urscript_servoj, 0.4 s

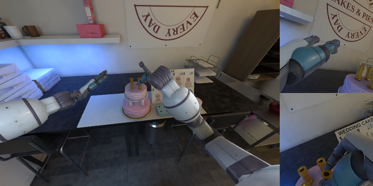R joints 52 33 -18 130 14 -95 95, 721 -206 1141, 56 45 -70, 65 -76 4, 6, tips 21 40 152, 24 78 155, 9 56 78. L joints 98 51 -92 101 33 5 94, 773 17 1098, 5 -87 -48, -87 20 -46, 58, tips 88 -109 107, 46 -181 114, 8 -193 122. Torso joints 493. Base. Head -18 37. Camera 190 -27 1473, 75 -25 -61, -32 -95 0
servoj([0.9133, 0.5741, -0.3212, 2.2652, 0.2452, -1.6613, 1.6544]) # right
rq_move(242) # right
set_thumb([0.021, 0.040, 0.152]) # right
set_index([0.024, 0.078, 0.155]) # right
set_middle([0.009, 0.056, 0.078]) # right
servoj([1.7024, 0.8883, -1.5973, 1.7689, 0.5788, 0.0943, 1.6403]) # left
rq_move(131) # left
set_thumb([0.088, -0.109, 0.107]) # left
set_index([0.046, -0.181, 0.114]) # left
set_middle([0.008, -0.193, 0.122]) # left
set_torso([0.493])
set_base([0.000, 0.000, 0.0000])
set_head([-0.3212, 0.6520])

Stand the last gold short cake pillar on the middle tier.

servoj([0.9016, 0.5742, -0.3220, 2.2643, 0.2382, -1.6505, 1.6561]) # right
rq_move(255) # right
set_thumb([0.023, 0.050, 0.150]) # right
set_index([0.025, 0.068, 0.152]) # right
rq_move(132) # left
set_thumb([0.089, -0.108, 0.106]) # left
set_middle([0.008, -0.194, 0.121]) # left
set_head([-0.3198, 0.6520])
